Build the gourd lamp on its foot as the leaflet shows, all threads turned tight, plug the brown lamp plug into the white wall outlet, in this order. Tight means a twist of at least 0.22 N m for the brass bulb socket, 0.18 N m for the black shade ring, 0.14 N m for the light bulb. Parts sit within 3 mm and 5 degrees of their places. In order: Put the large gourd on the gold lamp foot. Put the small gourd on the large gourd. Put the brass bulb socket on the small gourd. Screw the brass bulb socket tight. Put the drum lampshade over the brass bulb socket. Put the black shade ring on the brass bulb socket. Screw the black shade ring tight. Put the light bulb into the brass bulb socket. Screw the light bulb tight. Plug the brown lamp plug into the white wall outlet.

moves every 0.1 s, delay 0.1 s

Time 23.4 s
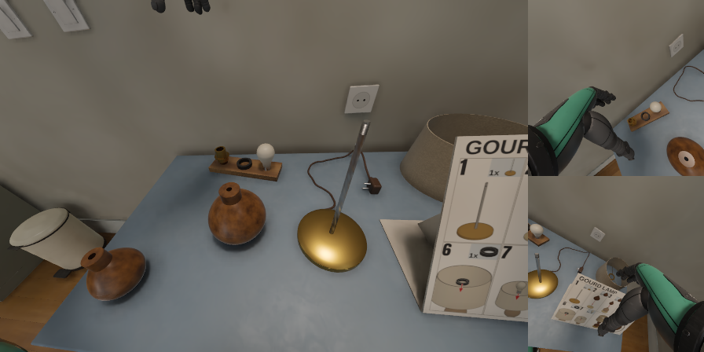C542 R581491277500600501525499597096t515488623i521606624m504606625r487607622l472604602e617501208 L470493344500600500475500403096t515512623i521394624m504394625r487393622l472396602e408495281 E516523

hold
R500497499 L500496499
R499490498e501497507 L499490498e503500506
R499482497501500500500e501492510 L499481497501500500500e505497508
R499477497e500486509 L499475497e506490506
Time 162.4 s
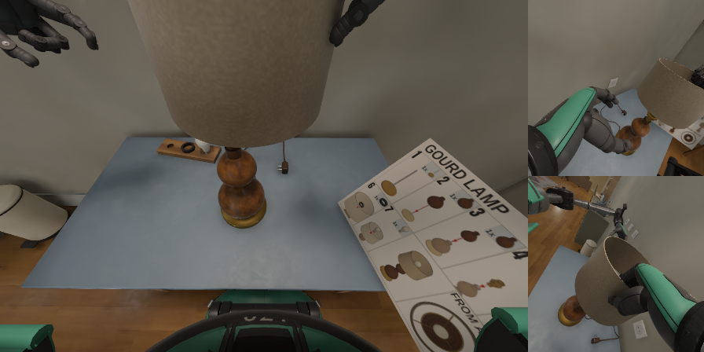C553 R516511305475596508408474529000t516540624i522554625m503550625r487550622l473558609e615517267 L420525331574557465458500409075t515498624i524409625m507408625r490460566l479461560e375528248 E500545

R487518505501492501500e494508510
R493517503501496501500e500509503
R497514501e502506499
R500509500
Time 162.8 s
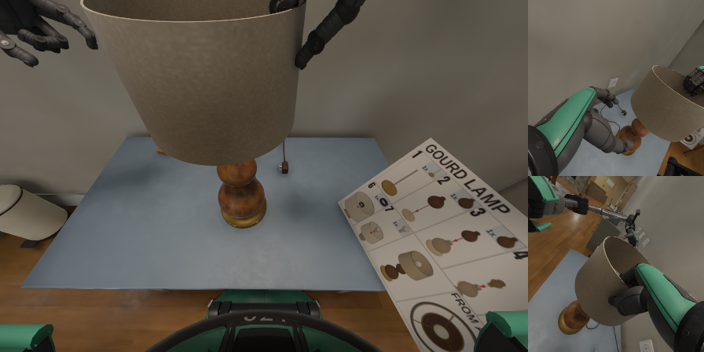C553 R509518307474596504405473517000t516539624i522554625m502550625r487550622l473558609e612519273 L420525331574557465458500409075t515498624i524409625m507408625r490460566l479461560e375528247 E500545

R500504499
hold
R500499500501499501500
hold
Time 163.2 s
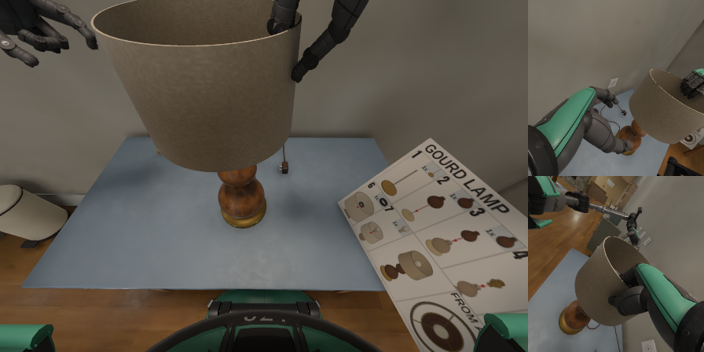C553 R509521307474596504405473517000t516539624i522554625m502550625r487550622l473558609e612520272 L420525331574557465458500409075t515498624i524409625m507408625r490460566l479461560e375528248 E500545

R501499500500500501500
hold
R500500499
R500502499t499537479m503487492
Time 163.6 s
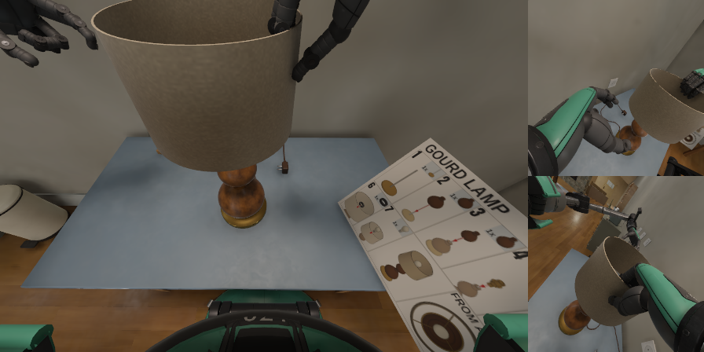C553 R509521307473596504405473517000t516539624i522554625m502550625r487550622l473558609e612521272 L420525331574557465458500409075t515498624i524409625m507408625r490460566l479461560e375528248 E500545

R501504500500500500500
R502506500499500499500
R502505500
R501503499
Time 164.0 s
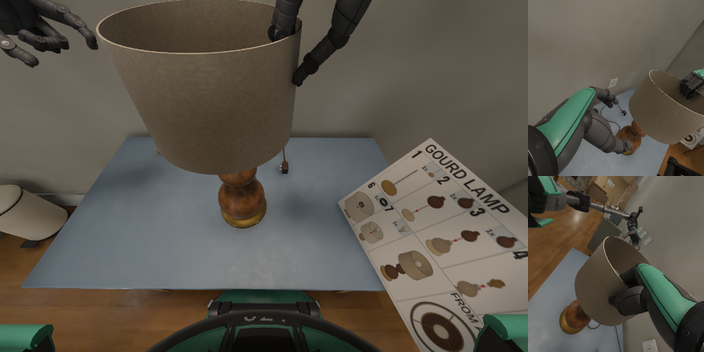C553 R509523307474596504405474517000t516539624i522554625m503550625r487550622l473558609e613521272 L420525331574557465458500409075t515498624i524409625m507408625r490460566l479461560e375528248 E500545

R500501499500500500500
hold
hold
R501500500
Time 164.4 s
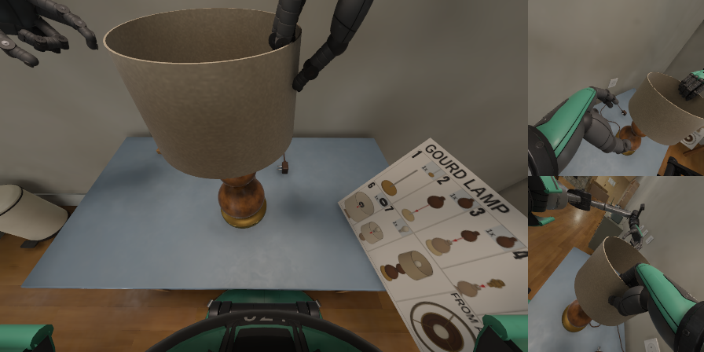C553 R510524307475597503405475517000t516539624i522554625m503550625r487550622l473558609e613521272 L420525331574557465458500409075t515498624i524409625m507408625r490460566l479461560e375528248 E500545

R502501500
R502502500
R502501500
R501501500
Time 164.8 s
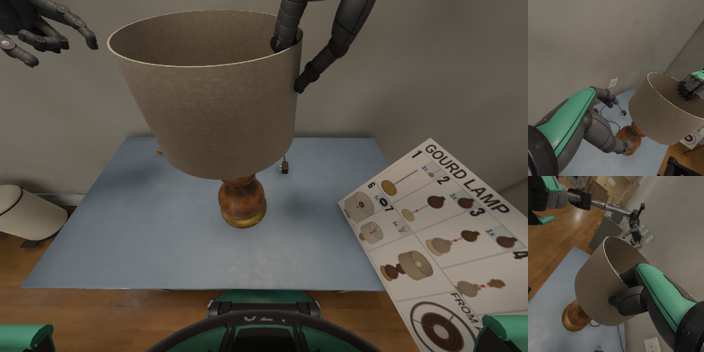C553 R510525307475597503405475517000t516539624i522554625m503550625r487550622l473558609e613522271 L420525331574557465458500409075t515498624i524409625m507408625r490460566l479461560e375528248 E500545

R500502500
R499502499
R499501498
R501501500
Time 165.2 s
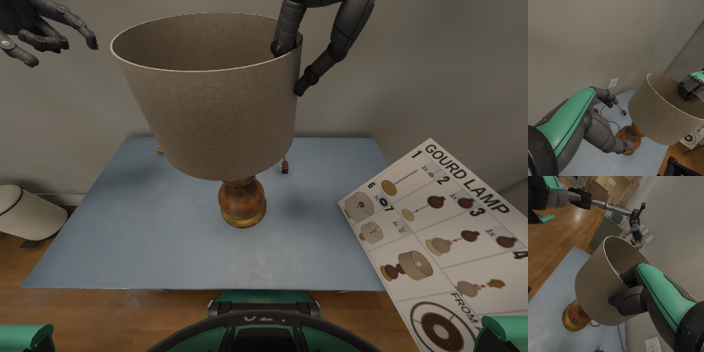C553 R510526307475597503405475517000t516539624i522554625m503550625r487550622l473558609e613522271 L420525331574557465458500409075t515498624i524409625m507408625r490460566l479461560e375528248 E500545

R502502503
R501502501
R498502498
R498501498
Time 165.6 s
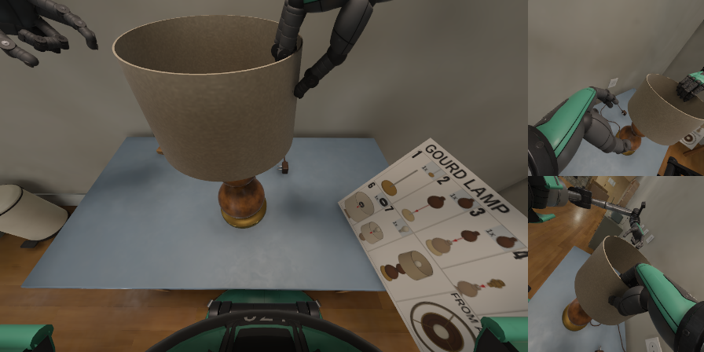C553 R510527307475597503405475517000t516540624i522554625m503550625r487550622l473558609e614523271 L420525331574557465458500409075t515498624i524409625m507408625r490460566l479461560e375528248 E500545

R499501501
R500500502
hold
Rt498537479i498477489
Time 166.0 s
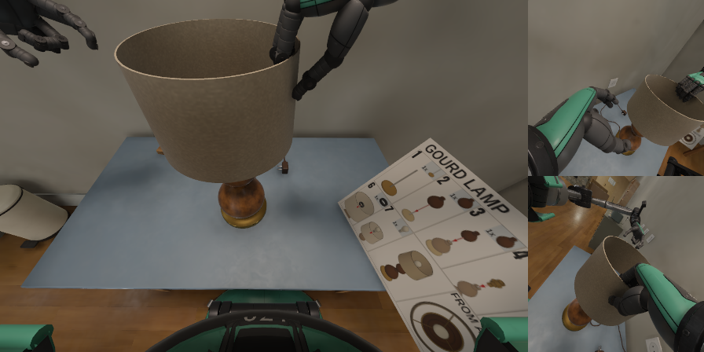C553 R510528308475597503405475517000t516539624i522554625m503550625r487550622l473558609e613523271 L420525331574557465458500409075t515498624i524409625m507408625r490460566l479461560e375528248 E500545

hold
hold
hold
hold
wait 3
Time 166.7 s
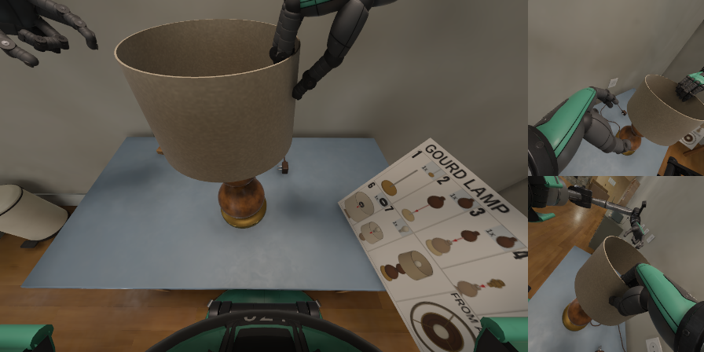C553 R510528308475597503405475517000t514539624i519554625m503550625r487550622l473558609e613523271 L420525331574557465458500409075t515498624i524409625m507408625r490460566l479461560e375528248 E500545

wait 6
R500501500
R500502500501500500500
R500505499
R500507499
R500508499502500500500
